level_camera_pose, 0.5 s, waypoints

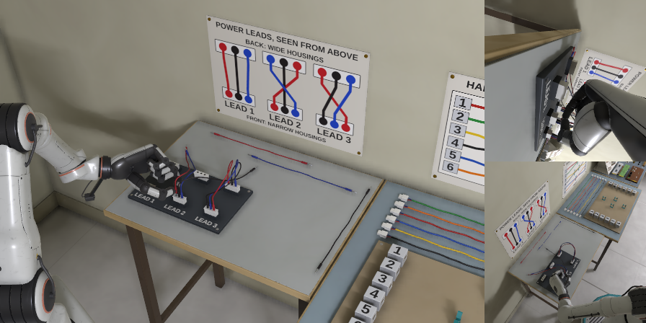R -249 1192 1318, 82 35 -45, 49 -1 87, 0, tips 24 55 155, 26 74 157, 9 64 89, -15 62 79, -31 59 72. Base. Camera 2030, -4 64 77, 100 6 0
R438798579582535455549499587000t500500500i500500500m500500500r500500500l500500500 B500500500

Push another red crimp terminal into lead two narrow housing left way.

R438799579583535456549496587000t506524485i505479486l501500500
